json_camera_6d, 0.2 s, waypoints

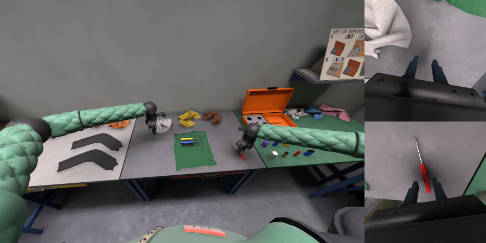R 405 199 841, 0 71 70, 91 -29 30, 35. L -205 67 909, 0 72 70, 8 69 -72, 35. Base. Head -5 44. Camera 1582, 0 -71 -70
{"right": {"position": [0.405, 0.199, 0.841], "rotation": [-0.417, -0.636, 0.649, 0.909, -0.292, 0.298], "gripper": 0.035}, "left": {"position": [-0.205, 0.067, 0.909], "rotation": [0.997, -0.057, 0.059, 0.083, 0.693, -0.717], "gripper": 0.035}, "base": [0.000, 0.000, 0.000], "head": [-0.088, 0.767]}

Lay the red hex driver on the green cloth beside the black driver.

{"right": {"position": [0.405, 0.204, 0.847], "rotation": [-0.417, -0.636, 0.650, 0.909, -0.292, 0.298], "gripper": 0.035}, "left": {"position": [-0.205, 0.067, 0.909], "rotation": [0.997, -0.058, 0.059, 0.083, 0.693, -0.716], "gripper": 0.035}, "base": [0.000, 0.000, 0.000], "head": [-0.088, 0.767]}
